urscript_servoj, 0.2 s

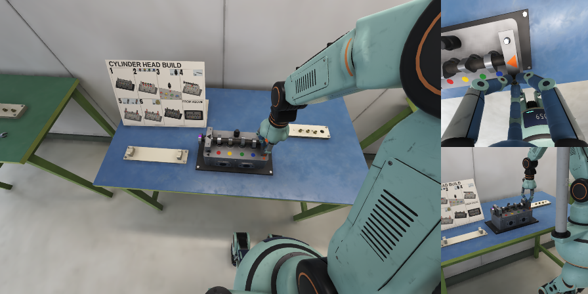R joints -9 16 123 -2 34 141, 376 64 159, -1 0 -100, -64 -77 1, 9, tips 0 -13 146, 13 4 146, -9 8 146. Torso joints 283. Base. Camera 38 215 736, 49 3 -87, 7 -100 0
servoj([-0.1621, 0.2844, 2.1422, -0.0330, 0.6003, 2.4576])
rq_move(239)
set_thumb([0.000, -0.013, 0.146])
set_index([0.013, 0.004, 0.146])
set_middle([-0.009, 0.008, 0.146])
set_torso([0.283])
set_base([0.000, 0.000, 0.0000])

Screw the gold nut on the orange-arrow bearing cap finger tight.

servoj([-0.1610, 0.2680, 2.1360, -0.0318, 0.6221, 2.4569])
rq_move(229)
set_thumb([0.000, -0.016, 0.146])
set_index([0.015, 0.006, 0.146])
set_middle([-0.012, 0.010, 0.146])
set_base([0.000, 0.000, 0.0001])
